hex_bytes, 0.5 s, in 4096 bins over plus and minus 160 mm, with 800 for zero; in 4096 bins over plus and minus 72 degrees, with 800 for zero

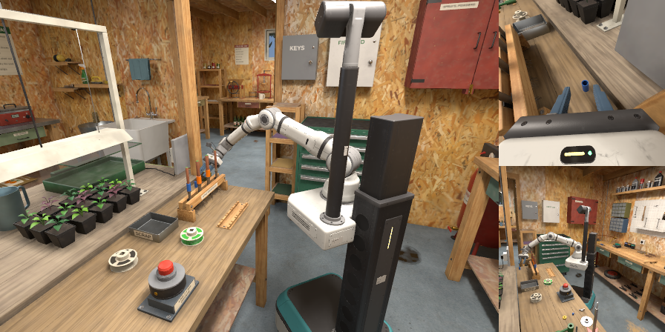R -270 550 1340, -57 59 -57, -69 3 73, 44. Base. Camera 1401, 0 35 94, 100 1 0

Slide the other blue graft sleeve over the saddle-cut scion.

7D983D8838178277CA9AB800800800
